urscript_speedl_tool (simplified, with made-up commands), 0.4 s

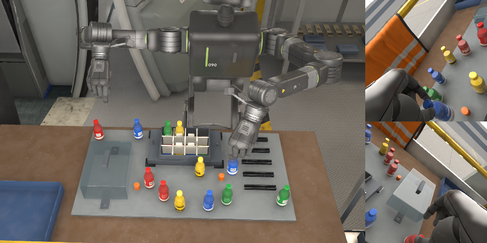R -266 873 946, 0 100 -5, -3 -5 -100, 20, tips 15 23 125, 15 71 125, 6 44 75, -10 40 66, -22 39 60. L 168 921 719, -3 100 -5, 53 6 85, 2, tips 15 -35 124, 16 -59 125, 6 -44 65, -9 -40 57, -21 -40 52. Base. Camera 1087, 0 73 69, 100 0 0

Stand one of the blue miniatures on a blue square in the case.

right: speedl(in_tool([0.000, 0.000, 0.000, 0.00, 0.00, 0.00]), a=5)
right: rq_move(203)
right: set_thumb([0.000, 0.000, 0.000])
right: set_index([0.000, 0.000, 0.000])
right: set_middle([0.000, 0.000, 0.000])
right: set_ring([0.000, 0.000, 0.000])
right: set_little([0.000, 0.000, 0.000])
left: speedl(in_tool([0.215, 0.015, -0.043, 0.00, 0.00, 0.00]), a=5)
left: rq_move(255)
left: set_thumb([0.000, 0.000, 0.000])
left: set_index([0.000, 0.000, 0.000])
left: set_middle([0.000, -0.001, -0.003])
left: set_ring([-0.002, -0.005, -0.005])
left: set_little([0.000, 0.000, 0.000])
set_base([0.000, 0.000, 0.000])
